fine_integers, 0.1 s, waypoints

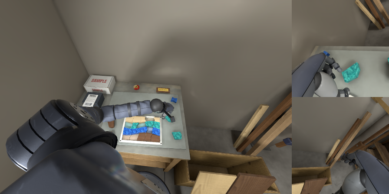R 488 -363 438, 0 0 -100, 100 0 0, 96, tips 15 -12 123, 21 106 124, 4 106 125, -13 107 122, -28 104 102. L 504 195 67, 0 0 -100, -99 17 0, 28, tips 15 -17 124, 16 -76 126, 7 -43 74, -10 -40 66, -21 -39 59. Head 40 50. Camera 110 50 736, 49 41 -77, 64 -77 0
48778,-36300,43784,22212,22211,-9,9600,1493,-1203,12307,2111,10564,12424,394,10632,12533,-1255,10667,12163,-2816,10435,10223,50427,19494,6700,-20266,23976,55,2773,1521,-1711,12404,1555,-7630,12567,654,-4338,7386,-979,-4012,6578,-2145,-3934,5936,6990,8726

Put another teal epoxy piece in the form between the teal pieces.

48773,-36264,43809,22214,22221,2,9600,1492,-1200,12307,2112,10562,12425,393,10631,12533,-1256,10666,12164,-2816,10434,10224,52071,17439,6318,-19419,24658,64,2784,1534,-1708,12448,1556,-7649,12569,651,-4355,7335,-997,-4027,6533,-2070,-3943,5886,6915,8726
